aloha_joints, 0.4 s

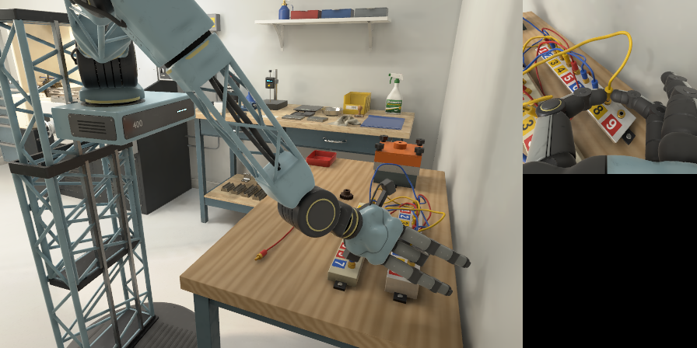R joints 50 69 36 103 96 27 -82, 836 -77 961, 69 56 -47, 63 -78 0, 5, tips 0 -17 158, 30 94 177, 0 11 162, -30 94 176. Torso joints 669. Base. Camera 752 -766 1350, -31 88 -35, 94 33 0
[0.866, 1.201, 0.632, 1.794, 1.676, 0.472, -1.424, 0.03, 0.000, -0.017, 0.158, 0.030, 0.094, 0.177, 0.000, 0.011, 0.162, -0.030, 0.094, 0.176, 0.669, 0.000, 0.000, 0.000]

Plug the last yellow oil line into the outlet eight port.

[0.859, 1.217, 0.627, 1.783, 1.678, 0.472, -1.431, 0.00, 0.000, -0.008, 0.152, 0.030, 0.093, 0.177, 0.000, -0.004, 0.153, -0.030, 0.095, 0.176, 0.669, 0.000, 0.000, 0.000]
